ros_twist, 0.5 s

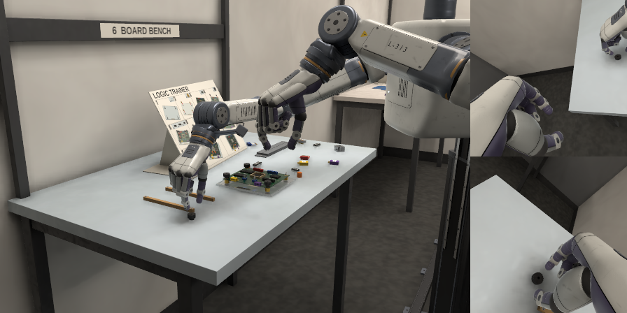R 648 95 45, 0 0 -100, 56 83 0, 18, tips 15 24 125, 15 71 126, 6 43 74, -10 40 66, -22 39 60. L 470 310 242, 0 0 -100, -100 0 0, 16, tips 15 -25 124, 15 -69 126, 6 -43 74, -10 -40 66, -21 -39 60. Base. Camera 573 1092 433, -3 -96 -27, -100 3 0

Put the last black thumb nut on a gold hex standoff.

right_twist: {linear: {x: 0.005, y: 0.009, z: -0.050}, angular: {x: 0.00, y: 0.00, z: 0.00}}
right_gripper: {position: 0.019}
right_thumb: {thumb_x: 0.000, thumb_y: 0.000, thumb_z: 0.000}
right_index: {index_x: 0.000, index_y: 0.000, index_z: 0.000}
right_middle: {middle_x: 0.000, middle_y: 0.000, middle_z: 0.000}
right_ring: {ring_x: 0.000, ring_y: 0.000, ring_z: 0.000}
right_little: {little_x: 0.000, little_y: 0.000, little_z: 0.000}
left_twist: {linear: {x: 0.000, y: 0.000, z: 0.000}, angular: {x: 0.00, y: 0.00, z: 0.00}}
left_gripper: {position: 0.016}
left_thumb: {thumb_x: 0.000, thumb_y: 0.000, thumb_z: 0.000}
left_index: {index_x: 0.000, index_y: 0.000, index_z: 0.000}
left_middle: {middle_x: 0.000, middle_y: 0.000, middle_z: 0.000}
left_ring: {ring_x: 0.000, ring_y: 0.000, ring_z: 0.000}
left_little: {little_x: 0.000, little_y: 0.000, little_z: 0.000}
cmd_vel: {linear: {x: 0.000, y: 0.000}, angular: {z: 0.000}}
